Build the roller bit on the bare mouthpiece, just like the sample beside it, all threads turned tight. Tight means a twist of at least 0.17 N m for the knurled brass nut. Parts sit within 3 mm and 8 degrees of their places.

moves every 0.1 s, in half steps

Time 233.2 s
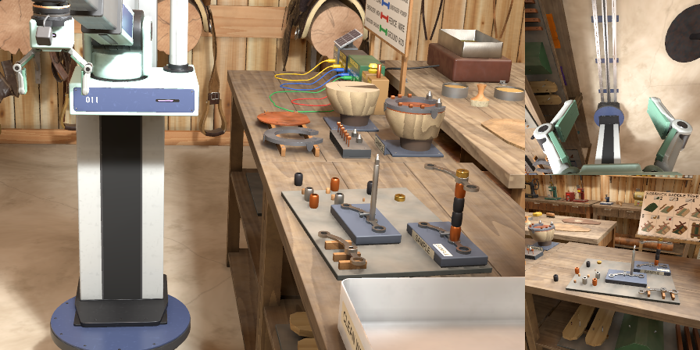C518 R409593634500600500401500489096e409543658

R500500500500500500460
R520508514498498499460
R548522534494496499460
R581538558489494499460
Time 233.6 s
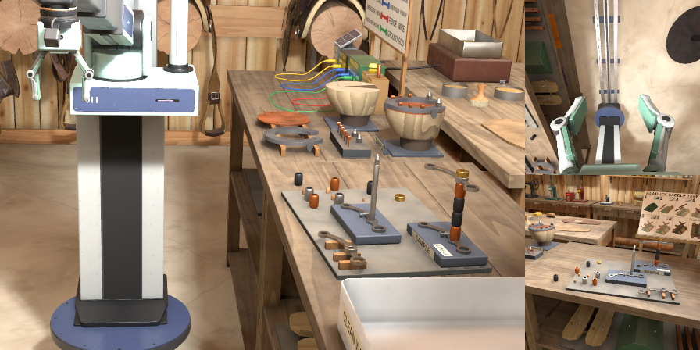C518 R413595637500600498401500487062e411545661

R604548575487494499462
R613552584486492498500
R618554587484492497500
R620554588484492497500
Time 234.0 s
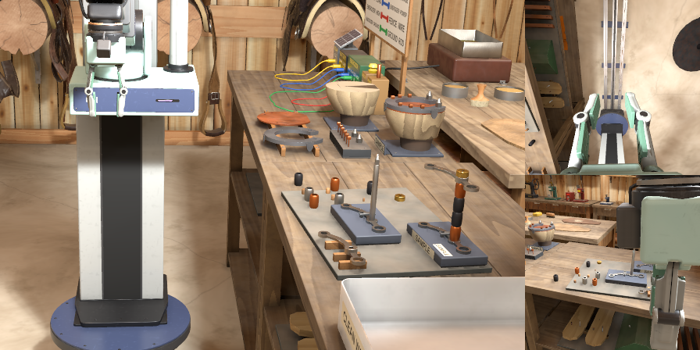C518 R432604651502599489401500483038e426553679

R620556588484492497500
R618556587484492497500
R618556587485492495500
R618554587485492495500
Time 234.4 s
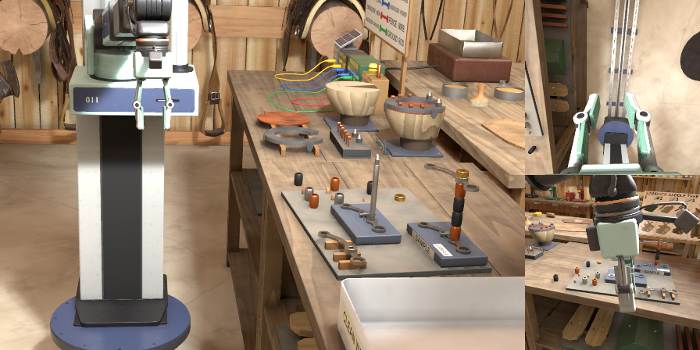C518 R453614666504598480402500479038e443563698

R618554587485492495500
R618556587486490496500
R618554587486490496500
R620554588485492495500
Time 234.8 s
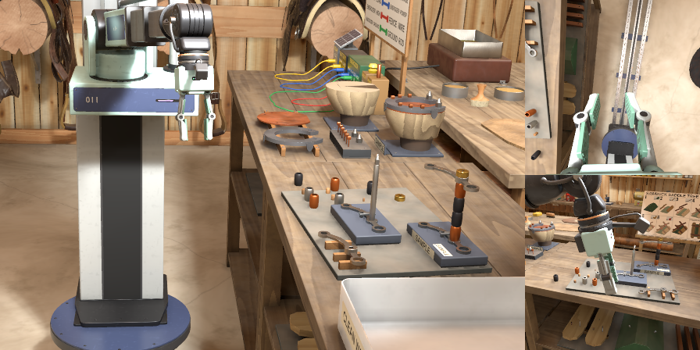C518 R473623681507596472404500473038e458572717

R620554588485492495500
R620554588485492495500
R618554587485492495500
R620556588486492493500
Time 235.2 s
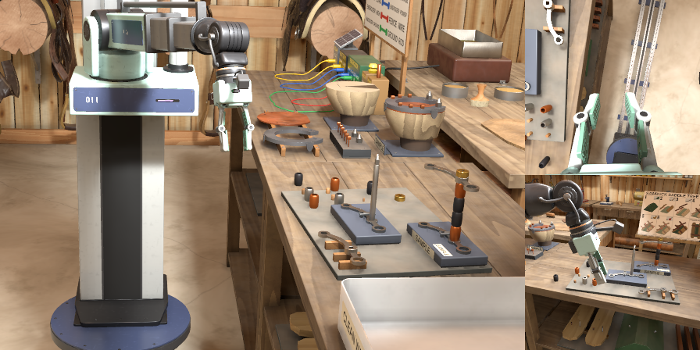C518 R493632695511593464405499469038e473582735

R620554588486490493500
R620554588486490493500
R618554587485490495500
R618554587486492493500
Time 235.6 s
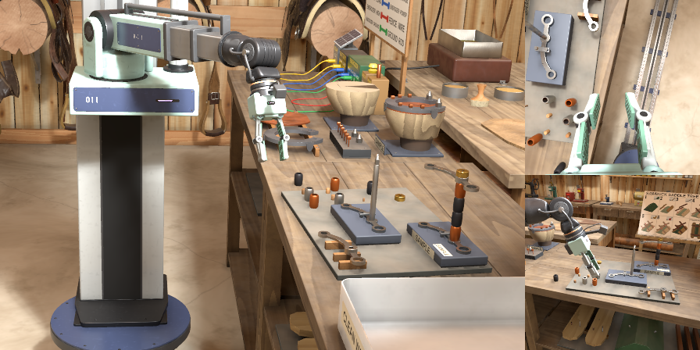C518 R514642710516589456407499464038e487592752

R618554587487492494500
R610550581487492494500
R595544571489492495500
R567530549
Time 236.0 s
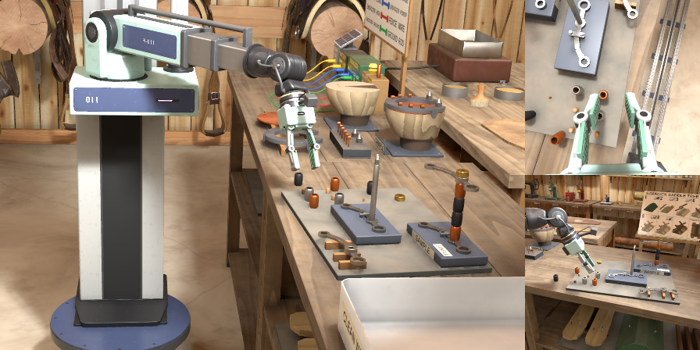C518 R530649722520585451408499461038e501601767

R536516528
R514506509499498497500
hold
hold
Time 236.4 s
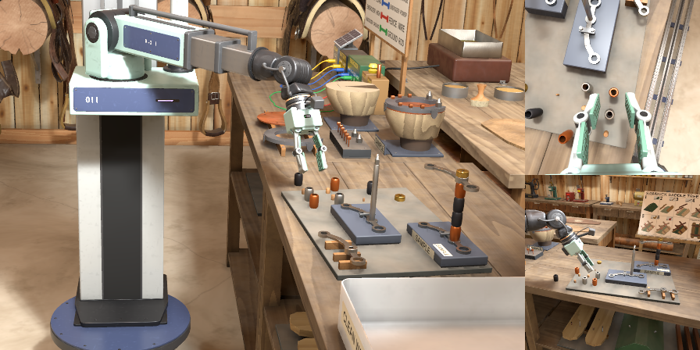C518 R535651726522584450409500459038e503603771

R498500499500500500500
R500504496
R505528485
R510550474
R511564472
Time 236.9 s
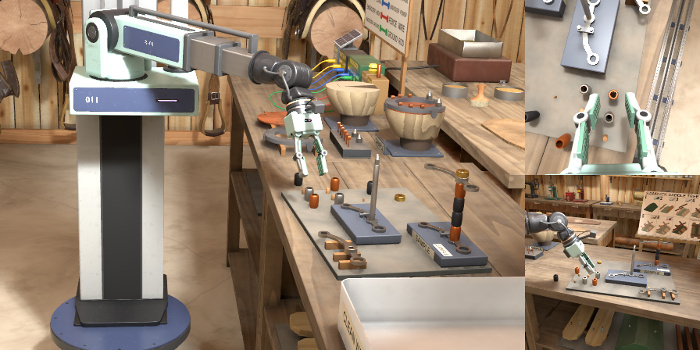C518 R535655724522584450409500459038e504606769

R508562479
R502556490
R502550496
R501542498
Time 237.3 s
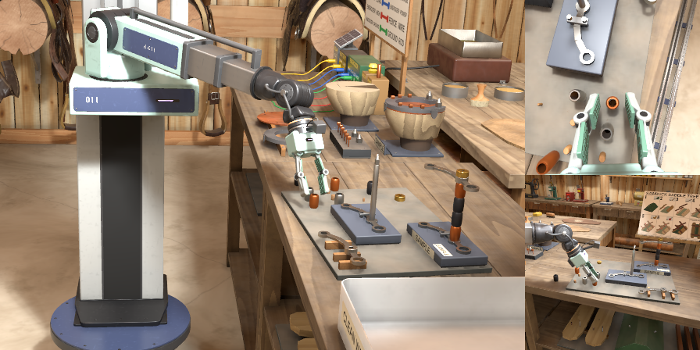C518 R536664721522584450409500459038e505615766

R500532500
hold
hold
hold
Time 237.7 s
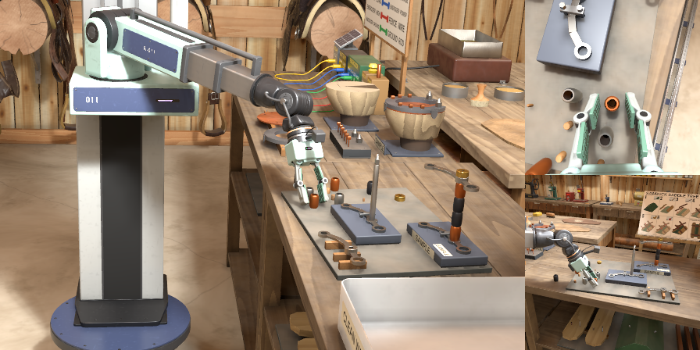C518 R536669721522584450409500459038e505618766

R502500501500500500462
hold
hold
hold
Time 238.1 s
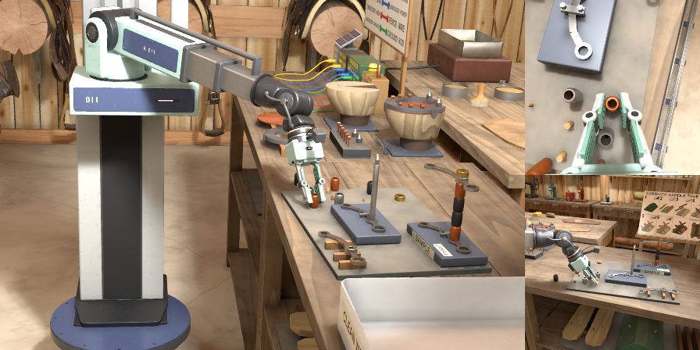C518 R536669721522584450409500459020e506618766

hold
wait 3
R501460498
R505420494
R521384474
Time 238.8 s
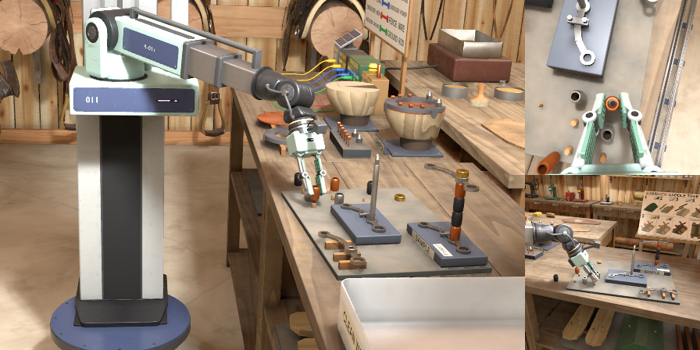C518 R537661721522584450409500459020e506614766

R537374454
R554374433
R563378423
R567380419
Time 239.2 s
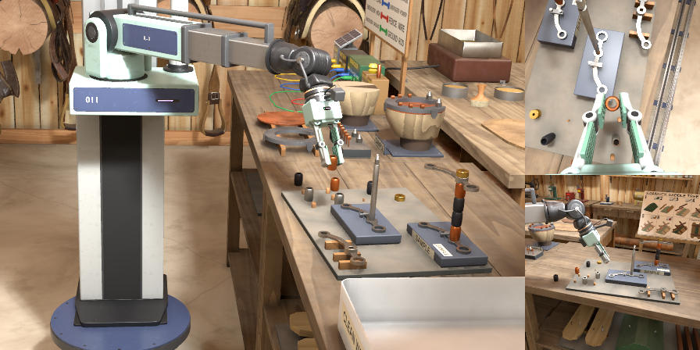C518 R546640710522584450409500459020e513596757

R568382417
R572390412
R574406409
R572446412
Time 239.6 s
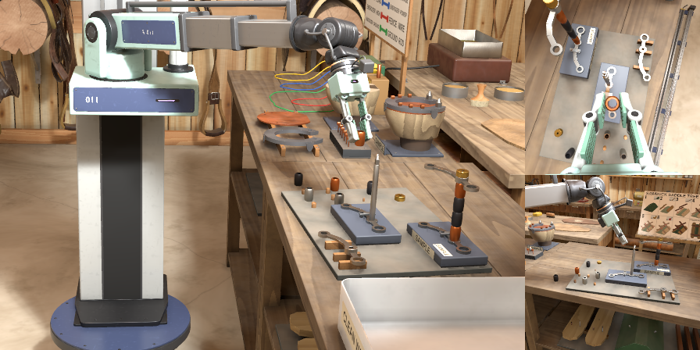C518 R558622695522584450409500459020e526579742

R563484422
R542506449
R521508474
hold
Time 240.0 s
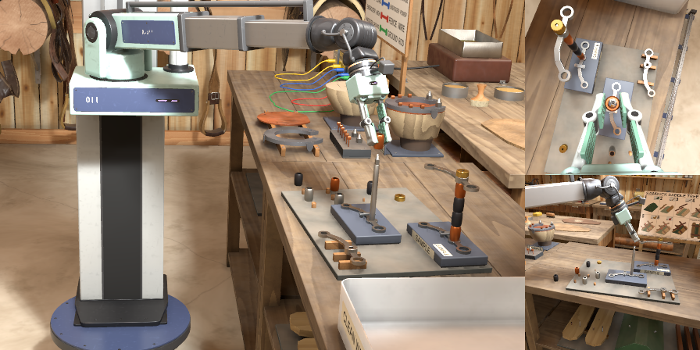C518 R565622686522584450409500460020e535578732

hold
R501518498
R502534496
R502548496
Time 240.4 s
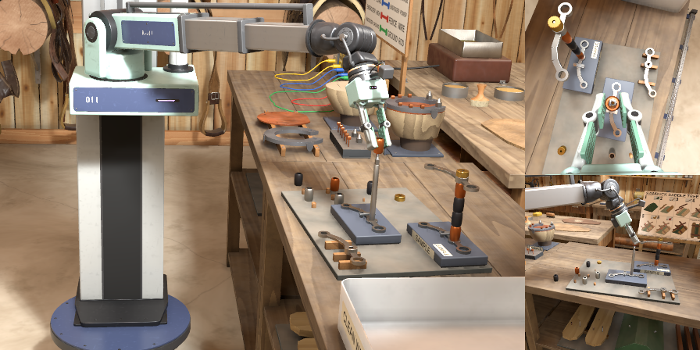C518 R565625686522584450409500459020e535580732

R501550498
R500556500
R500568500
R500590500
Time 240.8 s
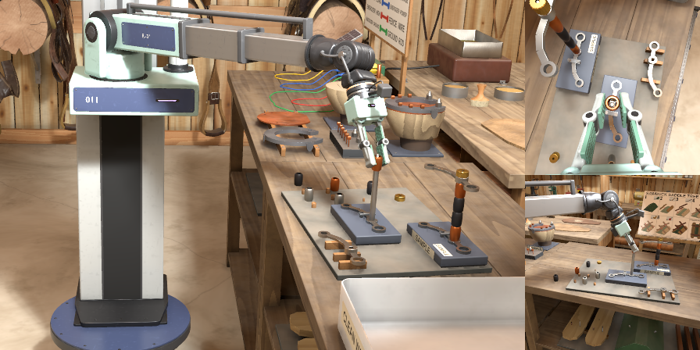C518 R565636686522584450409500459020e535588732

R501608498
R501622498
R500618500
R500596500
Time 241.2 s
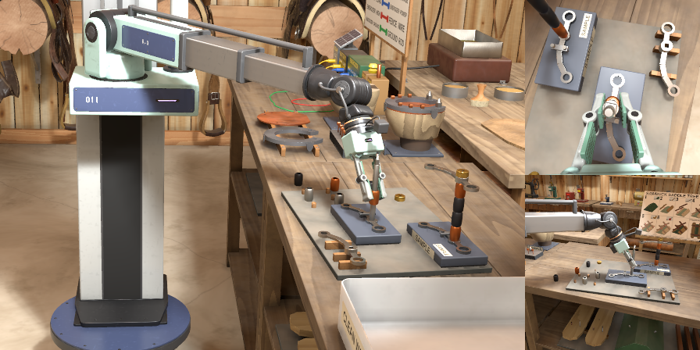C518 R565655686522584450409500459020e534605732

R500570500
R500538500
hold
hold
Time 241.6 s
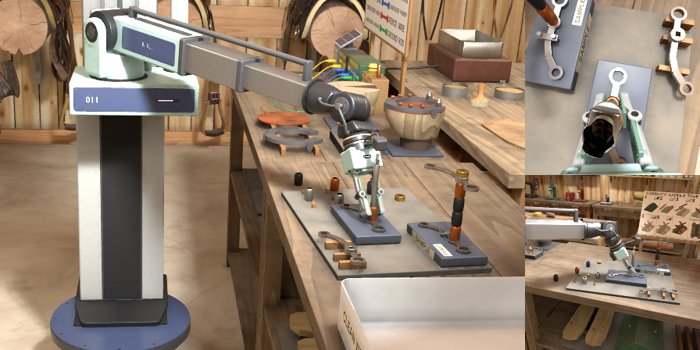C518 R565662686522584450409500459020e535613732

hold
R500500500500500500518
hold
hold
hold
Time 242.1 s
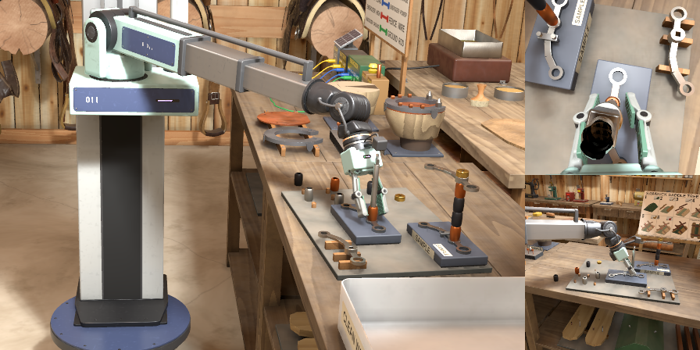C518 R565662686522584450409500459038e535613732

hold
hold
R488490539500496500500
R481480582500490500500
R489478627500482500500
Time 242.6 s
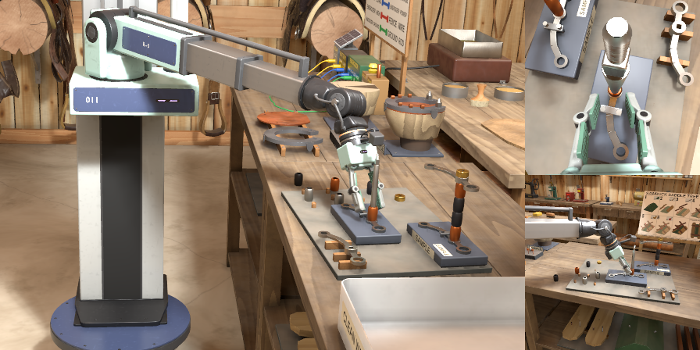C518 R563660694524584451410500457038e532612737

R507484649500474500500
R526492660500468500500
R535496665500466500500
R537496666500466500500
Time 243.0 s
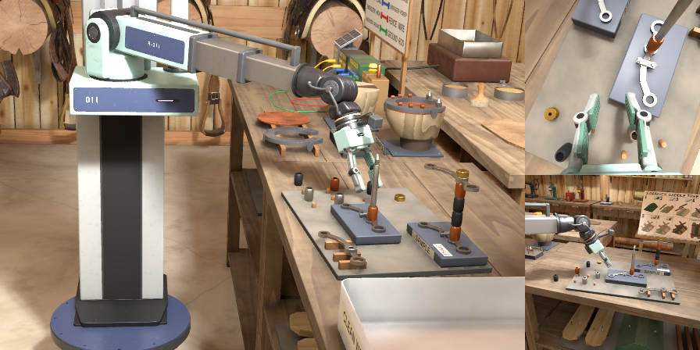C518 R567659721532584455419500441038e529610759

R537498661502466501500
R533498646502470501500
R525496620502474501500
R517498577
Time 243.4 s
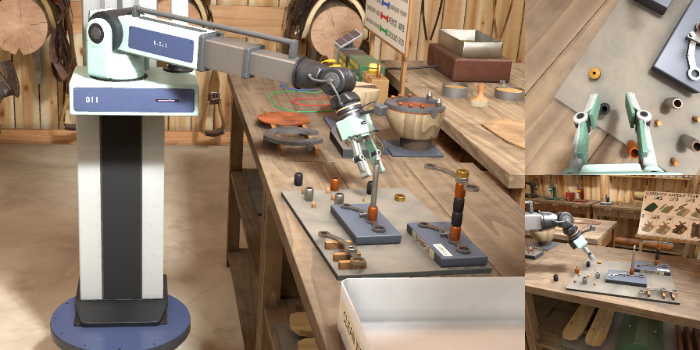C518 R572658745539584462430499428038e529609778

hold
R504500511
hold
hold
R500532500
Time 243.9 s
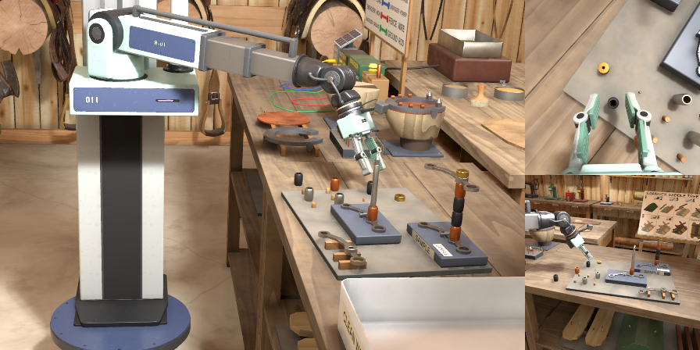C518 R573658748539584463431500427038e529609782

R500560500
R500572500
R500554500
R499530502
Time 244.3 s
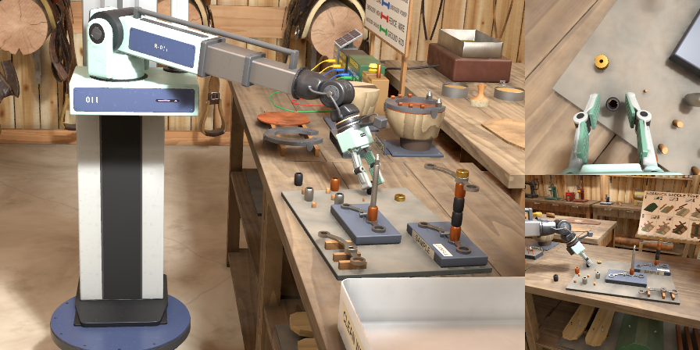C518 R573667748539584463431500427038e529617782

hold
R500504500
R500502500500500500462
hold
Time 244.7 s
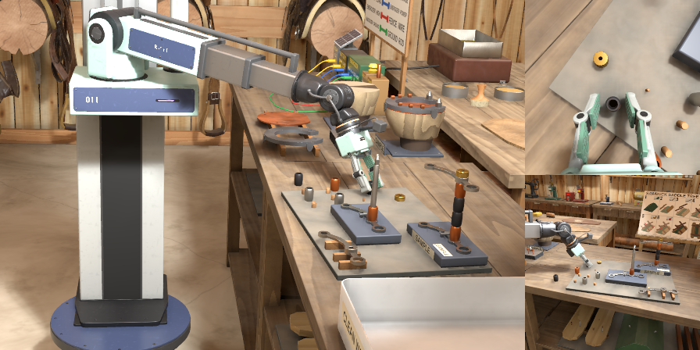C518 R573669748539584463431500427038e529618782

hold
hold
hold
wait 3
R498464490
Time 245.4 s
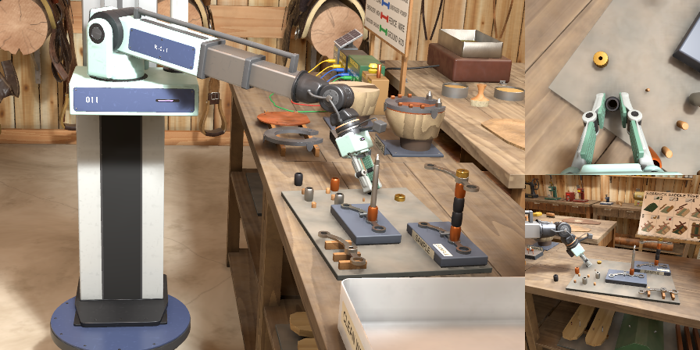C518 R573669748539584463431500427020e529619782

R497428474
R492400443500502500500
R489396415
R486400394500504500500
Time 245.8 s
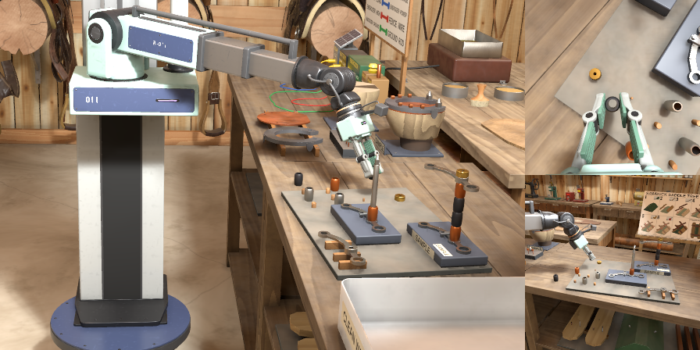C518 R572656740539584463431500428020e529607775

R485400387
R484402384498504499500
R486402385498504499500
R485402382498504499500
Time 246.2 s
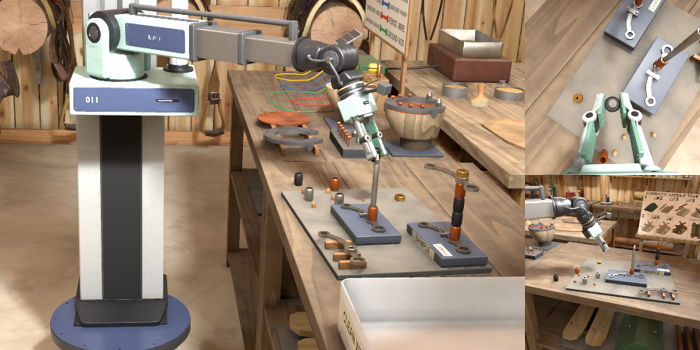C518 R569639721538584462430500429020e528593758

R486406380500504500500
R484420375500504500500
R484438371500504500500
R485466378498504499500
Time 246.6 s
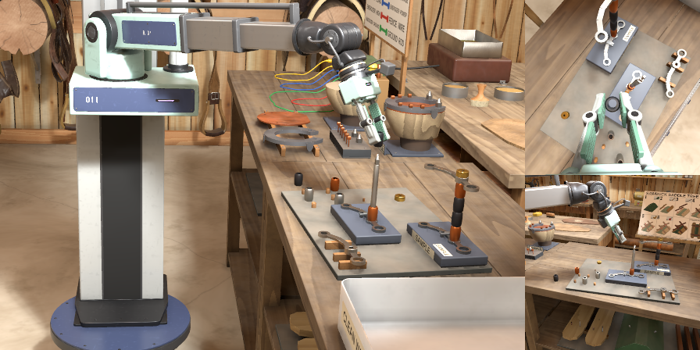C518 R567626703538584461428500430020e528580739

R485488396
R490502433
hold
hold
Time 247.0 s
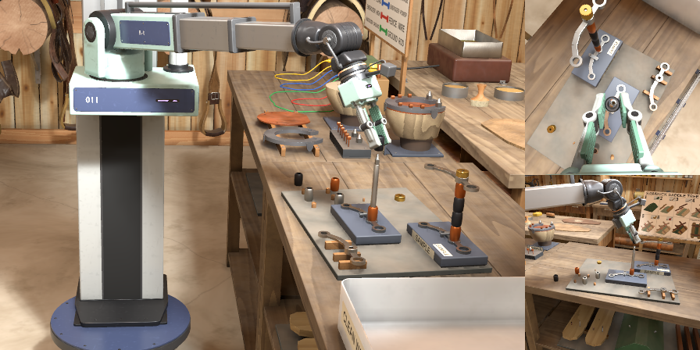C518 R565624686537584460427500431020e527579727

hold
R500516500
R500532500
R500546500
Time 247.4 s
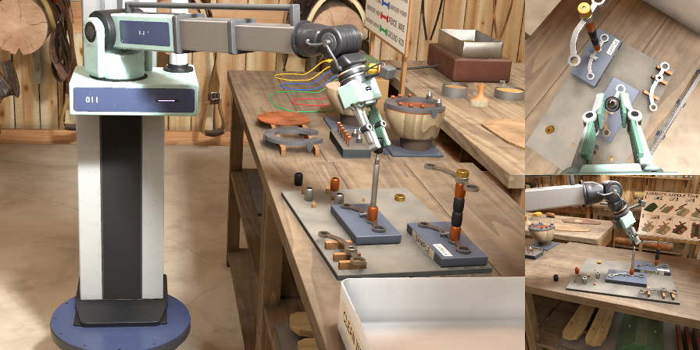C518 R565626686537584460427500431020e527581727

R500550500
R498564499
R500582500
R500600500
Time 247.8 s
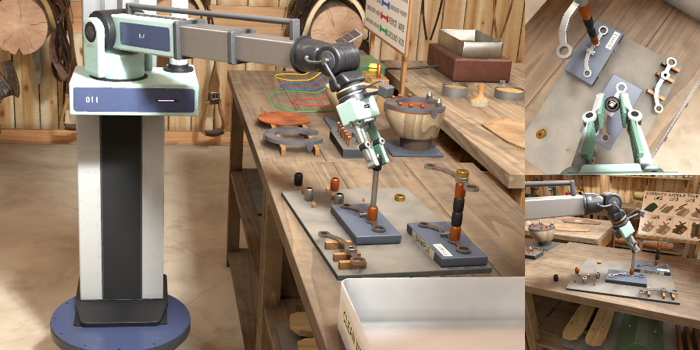C518 R565636686537584460427500431020e527590727

R500610500
R500594500
R500570500
R500538500
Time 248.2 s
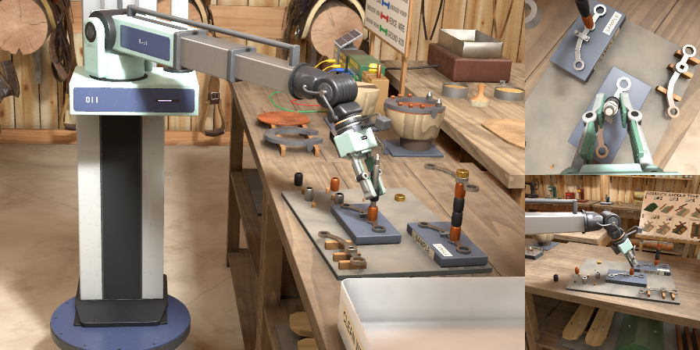C518 R565653686538584460427500431020e527604727

hold
R500506500
hold
hold
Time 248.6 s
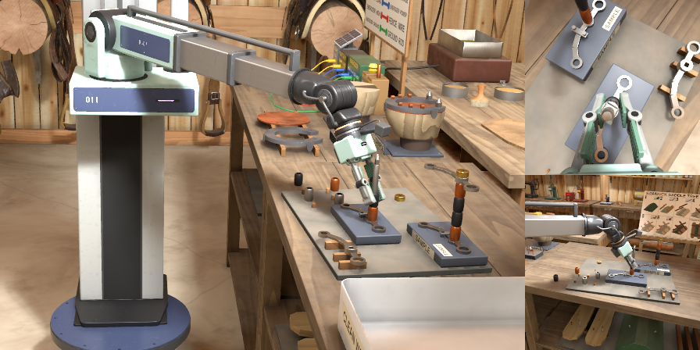C518 R565655686537584460427500431020e527606727

hold
R500500500500500500518
hold
hold
hold
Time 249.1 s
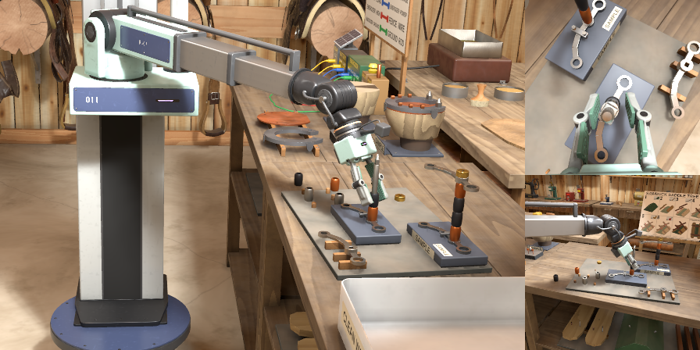C518 R565655686537584460427500431038e527606727

hold
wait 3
R474490532500496500500
R449482566500490500500
R431486609500478500500
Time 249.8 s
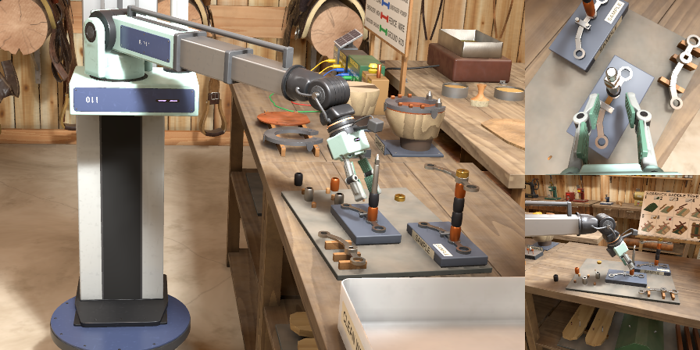C518 R560653692539584461429500429038e523605731

R433498632500468500500
R440514646500462500500
R442518652500460500500
R441520653502460501500
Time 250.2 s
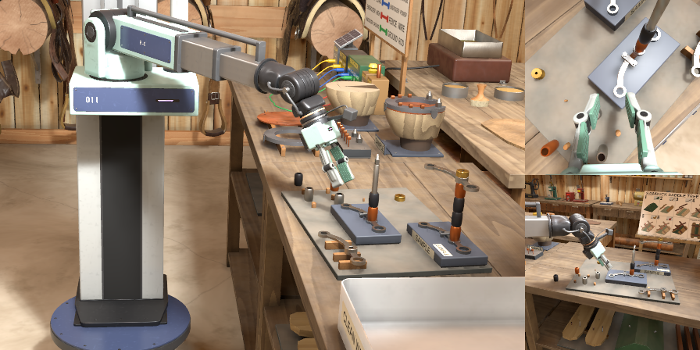C518 R551654713545584469444499417038e508606749

R441520653502458501500
R443518654502458501500
R443518654500458500500
R441518653500460500500
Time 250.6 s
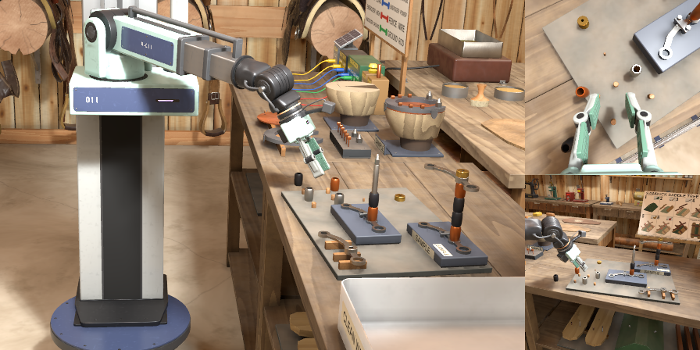C518 R539658743552584482468499405038e494608768

R443520650500460500500
R448518635502464501500
R459514611502470501500
R474508569502480501500
